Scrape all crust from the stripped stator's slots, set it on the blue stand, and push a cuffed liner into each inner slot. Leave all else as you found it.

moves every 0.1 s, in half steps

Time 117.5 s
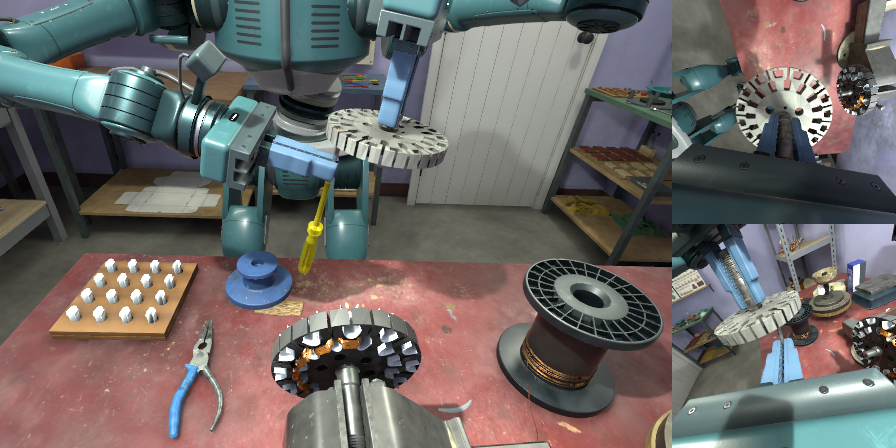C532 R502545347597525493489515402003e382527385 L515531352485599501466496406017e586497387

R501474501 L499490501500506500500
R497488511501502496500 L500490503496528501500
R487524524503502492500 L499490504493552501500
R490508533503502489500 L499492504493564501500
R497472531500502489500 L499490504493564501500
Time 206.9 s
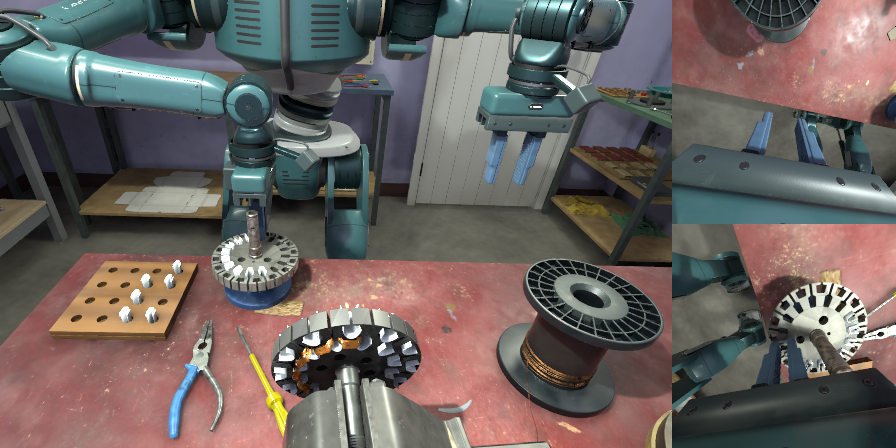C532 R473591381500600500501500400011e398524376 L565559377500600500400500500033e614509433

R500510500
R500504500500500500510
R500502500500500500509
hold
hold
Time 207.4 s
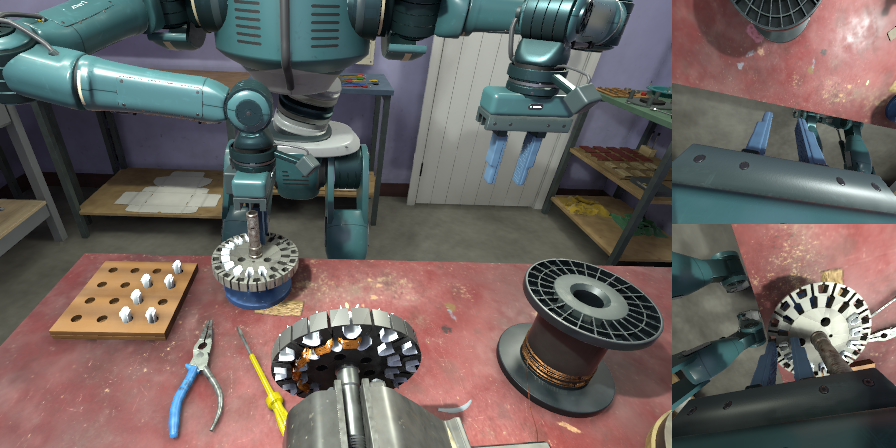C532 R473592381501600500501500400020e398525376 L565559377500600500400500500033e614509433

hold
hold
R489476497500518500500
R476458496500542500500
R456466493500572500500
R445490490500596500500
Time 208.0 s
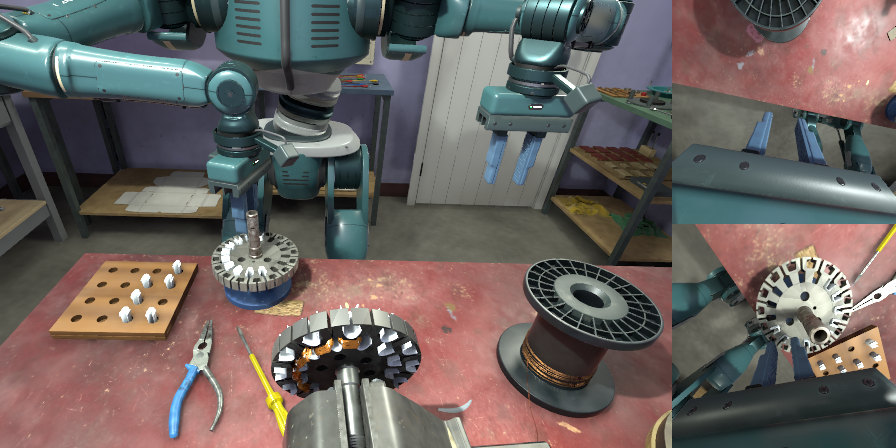C532 R466586380500600500464500407020e392523378 L565559377500600500400500500033e614509433

R442500479500610500500
R451500465500612500500
R456500453500612500500e466504523
R462502445500612500500e475500517
R465502442500612500500
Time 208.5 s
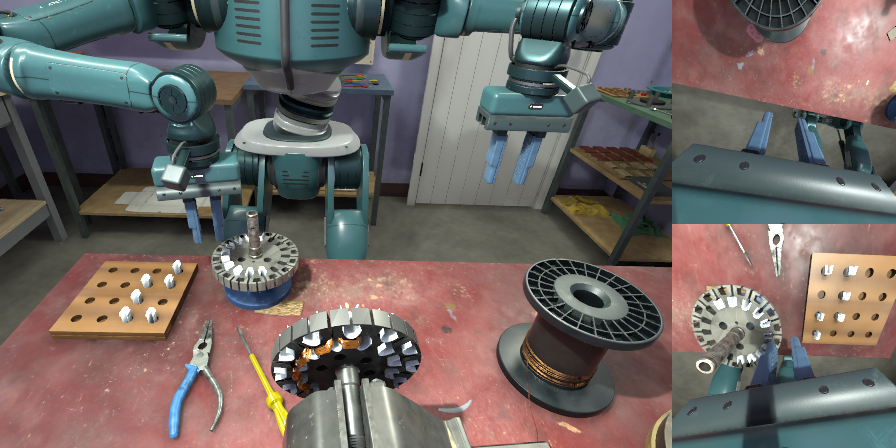C532 R454586369500600500402500481020e381524385 L565559377500600500400500500033e614509433

R465506445500612500500
R466514446500612500500
R469522446499610501500
R469528446499612501500
R469530449500612500500
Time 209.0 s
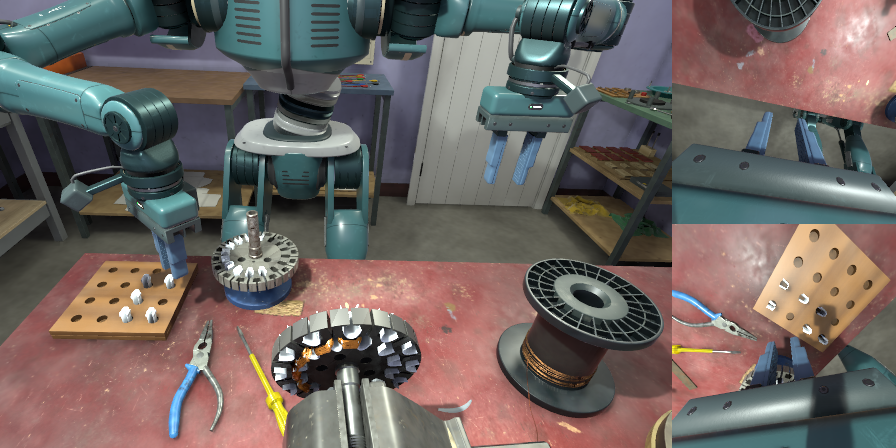C532 R445592355500600500433500574020e378529388 L565559377500600500400500500033e614509433

R470530450499608499500e499514507
R472528455499600499500
R479522465500576500500
R486516477500550500500
R494506489499524501500
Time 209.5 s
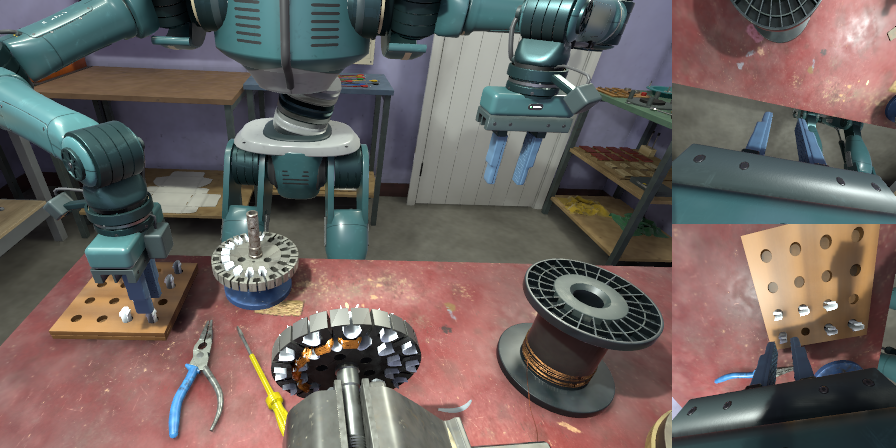C532 R439598346500600500496500600020e379532389 L565559377500600500400500500033e614509433

hold
hold
R500500500500500500500
R500502500
R500514500
R500524500
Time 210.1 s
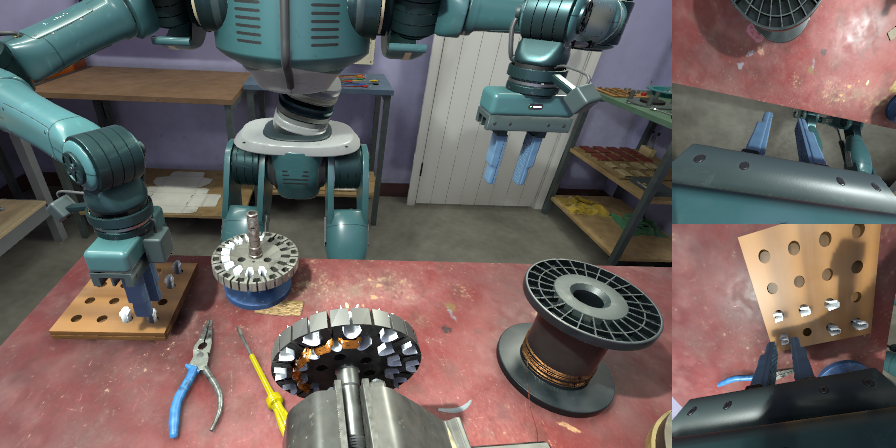C532 R439599346500600500498500600020e379533389 L565559377500600500400500500033e614509433

R499524501500502500500
R500516500
hold
hold
R500500500
R500500500500500500492
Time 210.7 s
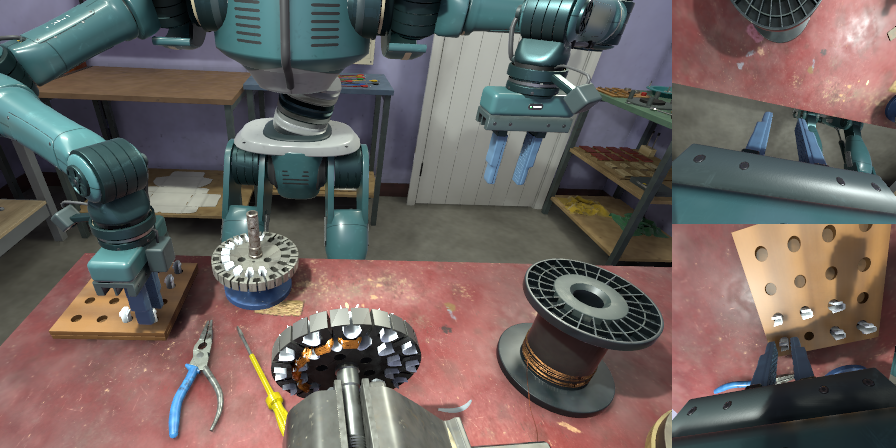C532 R439602346500600500499500600020e379534390 L565559377500600500400500500033e614509433

hold
hold
R500500500500500500495
hold
hold
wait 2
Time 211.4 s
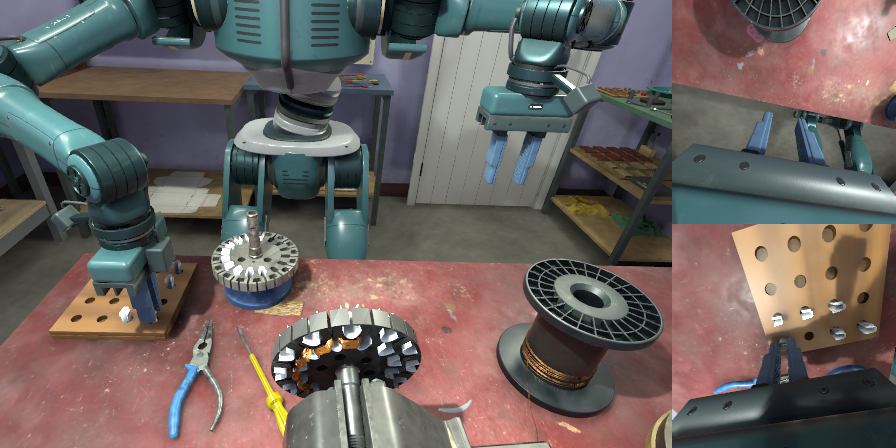C532 R439602346500600500499500600011e379534390 L565559377500600500400500500033e614509433

R500476503500496500500
R506452508500486500500
R515444527501452501500
R527450547503418506500
R532454558504400507500
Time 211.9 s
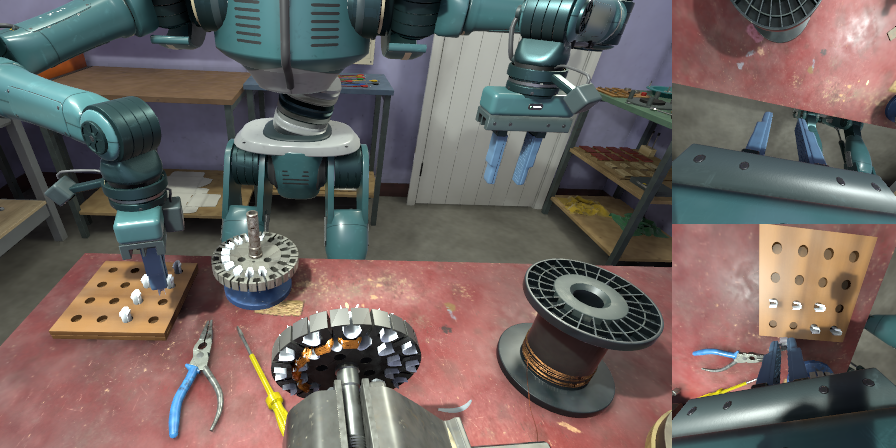C532 R443591353498600500458499591011e378530389 L565559377500600500400500500033e614509433

R535456561503392508500e511470480
R537462562501390507500e514470480
R538470564500392508500
R541482567499392507500
R542494565497392506500
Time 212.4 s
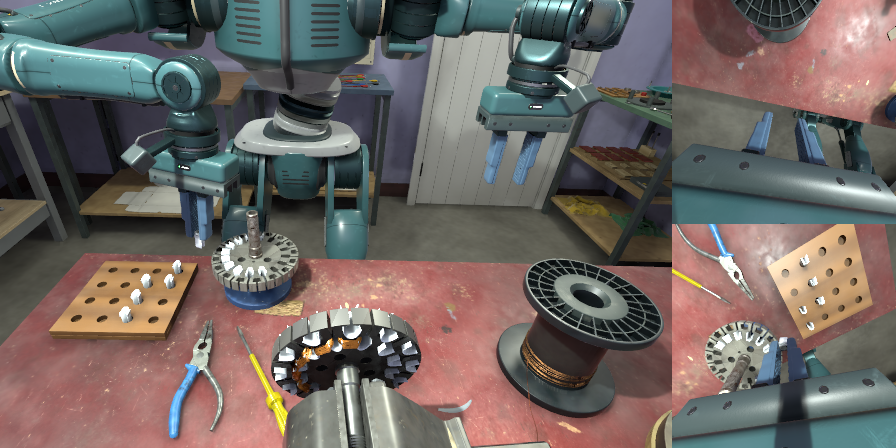C532 R454583370493600494401494514011e382524384 L565559377500600500400500500033e614509433

R547498564496394504500
R551500562496392504500e538490476
R559500551494392503500e547486473
R568502537494394503500
R571504514496400501500
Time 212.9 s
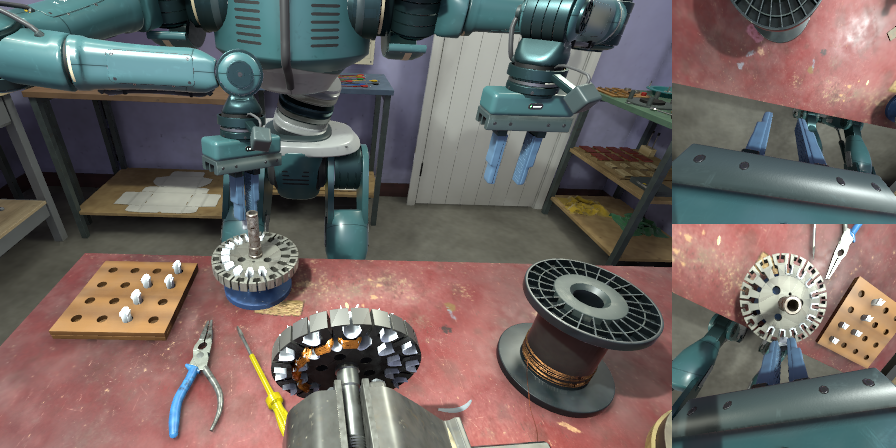C532 R469583383500599485433489426011e394522377 L565559377500600500400500500033e614509433

R566506496496412499500
R542510489497446497500
R517514494499476499500
hold
hold
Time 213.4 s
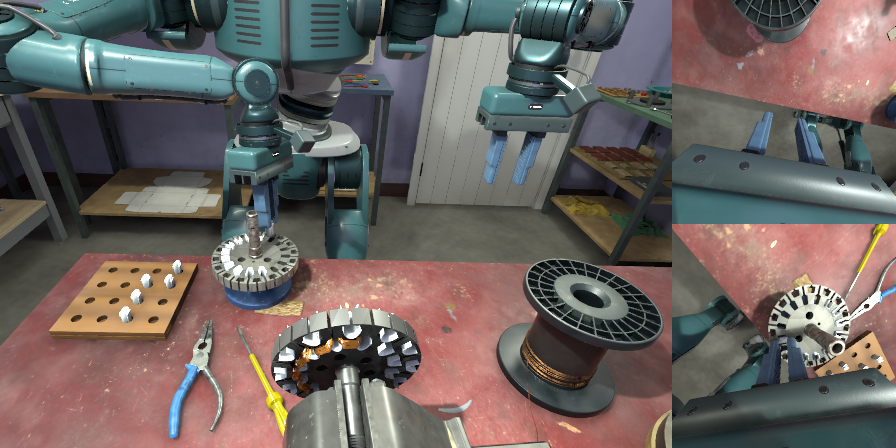C532 R477585381507599484462488408011e400521375 L565559377500600500400500500033e614509433

R500500500
hold
R500502500
R500510500
R500516500501498499500
R499514501
R496506501
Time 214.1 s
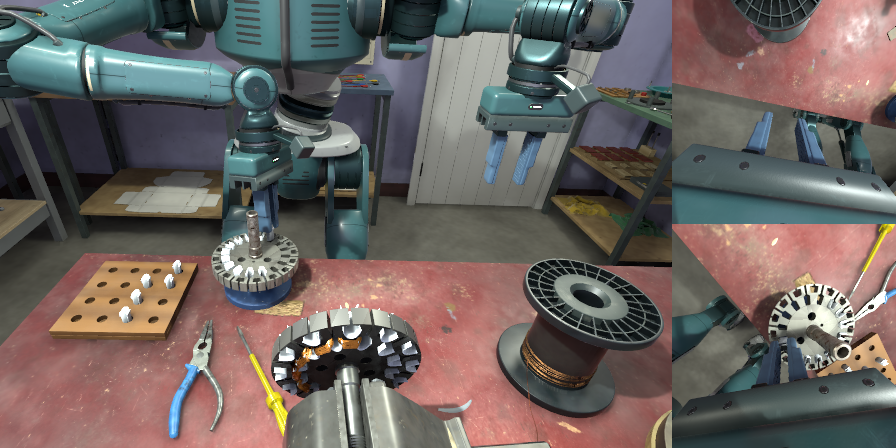C532 R477587381507599485462489408011e399523376 L565559377500600500400500500033e614509433

R500502503503500503500
R501504504508500506500
R501506499517500509500
R501506496523500509500
R503504497517500506500
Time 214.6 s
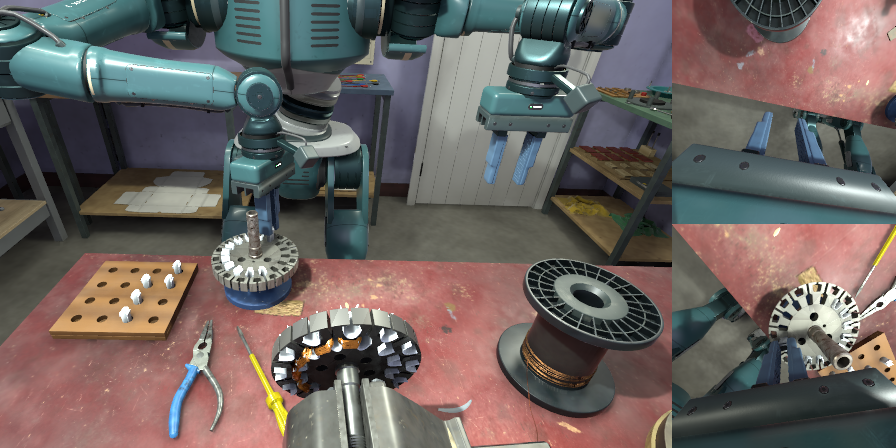C532 R477588381503600495463496407011e401523375 L565559377500600500400500500033e614509433

R501502499
R500500500
hold
hold
R501506499503500500500
R501514499504500501500
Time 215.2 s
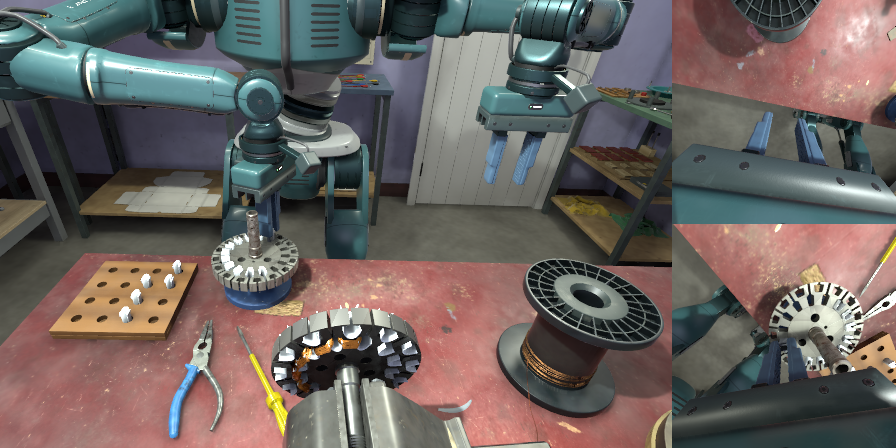C532 R477589381502600499463499407011e402523375 L565559377500600500400500500033e614509433

R500518500504500501500
R500516500
R500510500
R501504499500500500510
R501502499500500500509
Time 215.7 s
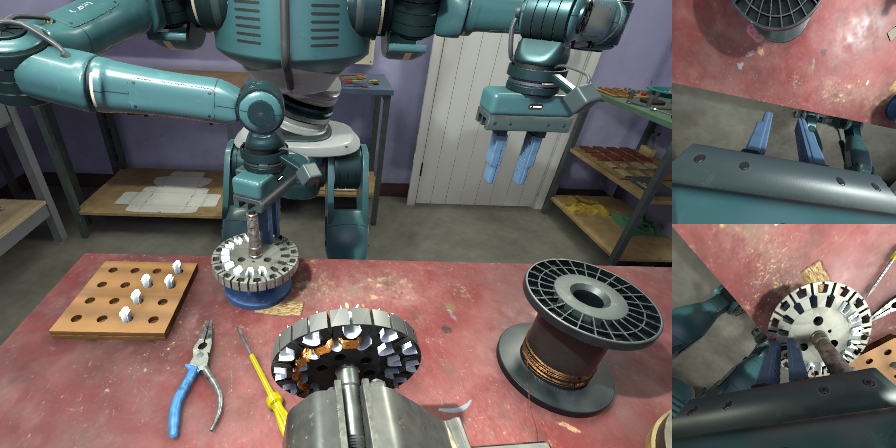C532 R477592381501600500463501407015e402525375 L565559377500600500400500500033e614509433

hold
hold
hold
hold
R492476503500512500500
R480458506500530500500
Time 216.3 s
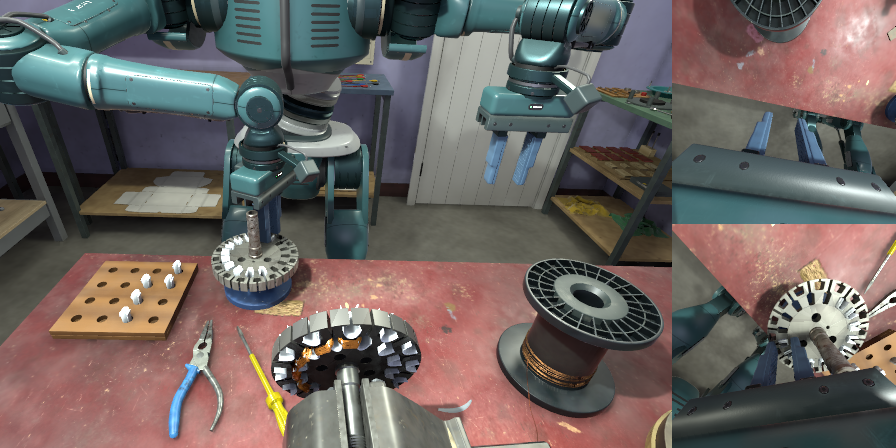C532 R476589381501600500457501410020e402524375 L565559377500600500400500500033e614509433

R463466508500560500500e463484508
R450488510500584500500
R445498504500596500500
R445500496500600500500
R448500481500602500500
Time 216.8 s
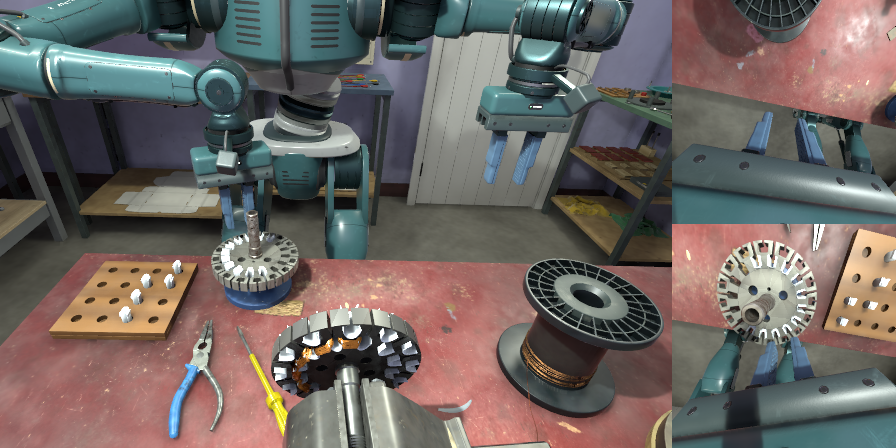C532 R463586381501600500406501467020e389524380 L565559377500600500400500500033e614509433

R448502470501600501500
R451502465501600501500
R452504463500600500500
R453508465499600501500e466502525
R455516466500600500500e473504524
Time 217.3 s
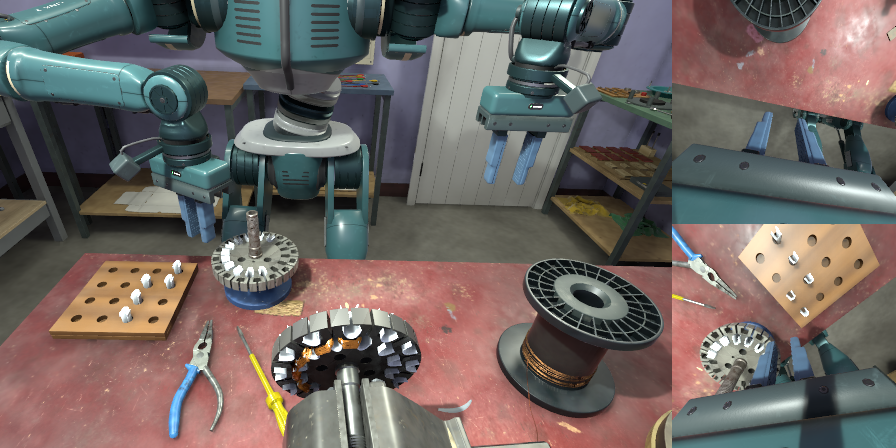C532 R450587372500600500417500555020e377526388 L565559377500600500400500500033e614509433

R459526467500600500500
R462534470500598500500
R463536472500594500500
R468534476500586500500
R475524480500566500500
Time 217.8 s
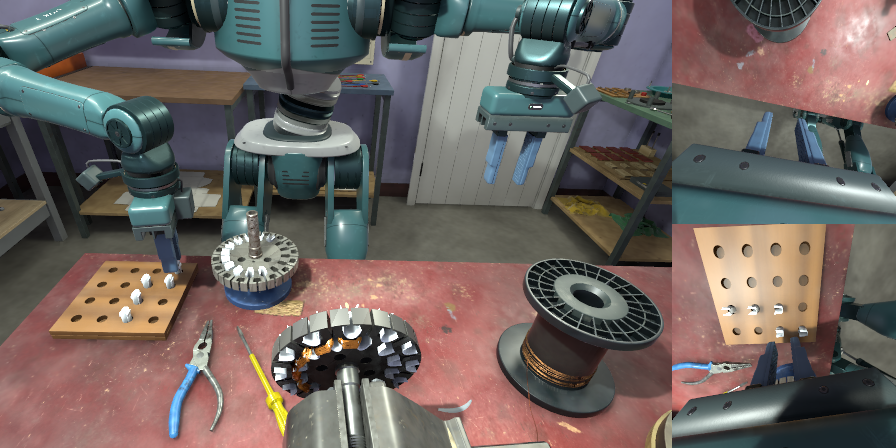C532 R440596365500600500485500599020e372531394 L565559377500600500400500500033e614509433

R484516487500542500500
R493506493499520501500
R499502499
R500500500500500500500
hold
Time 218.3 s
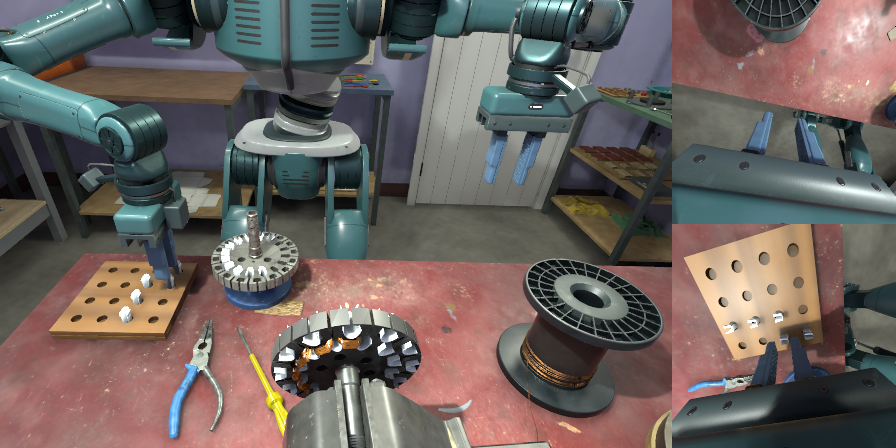C532 R439597364500600500499500600020e371532395 L565559377500600500400500500033e614509433

R500502500
R501514501
R501524501
R501524501
R501516501
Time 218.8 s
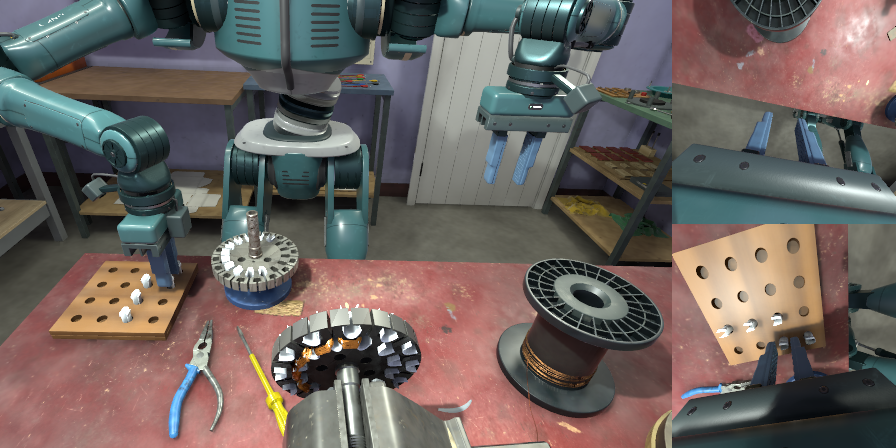C532 R439602364500600500499500600020e372534396 L565559377500600500400500500033e614509433

hold
R500502500
R500500500500500500492
hold
R500500500500498500493
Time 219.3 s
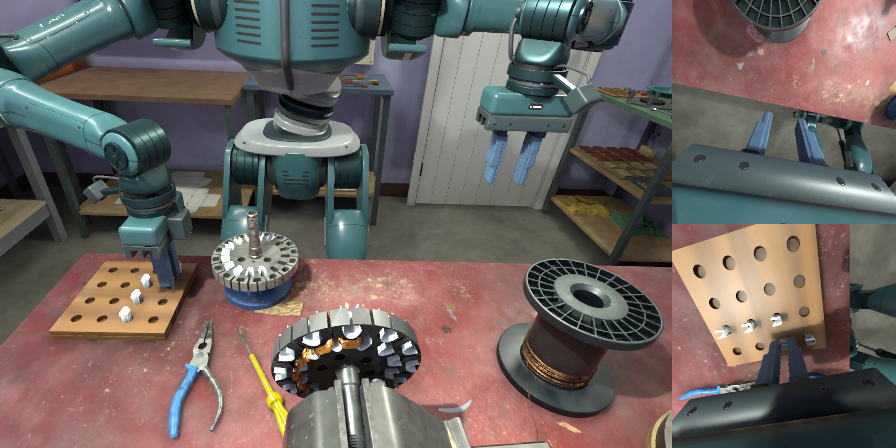C532 R439602364500600500498500600012e372534396 L565559377500600500400500500033e614509433

R500500500500500500495
R500500500500500500500
hold
hold
hold
R501476501500496500500e497482494
